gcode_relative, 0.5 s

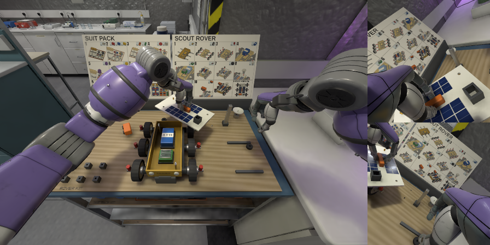R 458 -230 1030, 0 0 -100, 100 2 0, 19, tips 15 24 124, 16 71 125, 7 44 74, -10 40 66. L 588 -1 996, 0 -2 -100, -79 61 -1, 9, tips 15 -34 124, 23 -58 125, 6 -58 125, -10 -42 56. Base. Head 0 45. Camera 166 0 1322, 71 0 -70, 0 -100 0

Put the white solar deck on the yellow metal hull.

T2 G91 G1 X-60.1 Y29.2 Z0.0 A0.2 B-0.5 C-20.0 S0.0
